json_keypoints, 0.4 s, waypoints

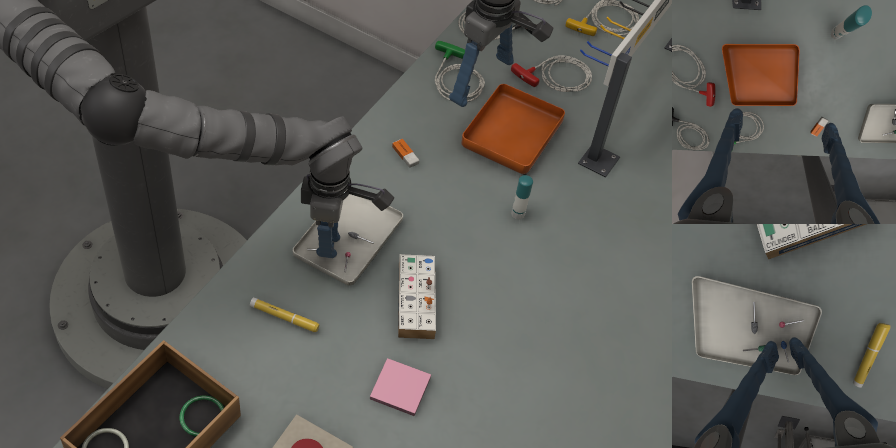R 589 3 32, 0 0 -100, 59 -81 0, 19. L 582 389 161, 0 0 -100, 8 -100 0, 124. Camera 1396 -809 1581, -42 44 -79, 70 72 2
{"right": {"points": [588.6, 3.2, 152.4, 577.4, 18.9, 32.4, 600.3, -12.5, 32.4]}, "left": {"points": [581.7, 389.0, 281.0, 587.4, 317.2, 161.0, 576.2, 460.7, 161.0]}}

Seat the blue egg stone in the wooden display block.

{"right": {"points": [589.3, 4.6, 136.7, 578.9, 17.8, 16.7, 600.2, -8.5, 16.8]}}
